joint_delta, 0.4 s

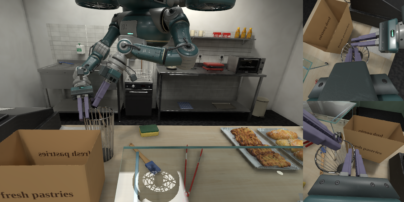R joints 45 -6 -54 36 -90 28 -65, 459 134 1115, 39 77 -50, 88 -47 -5, 9. L joints 40 44 -57 113 32 -74 40, 417 148 1164, 56 -12 -82, -31 -95 -7, 6. Torso joints 850. Camera 685 656 1395, -70 -61 -37, -67 74 4

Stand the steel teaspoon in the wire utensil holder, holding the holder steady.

R498501501502501499498498 L456454468381460581478498
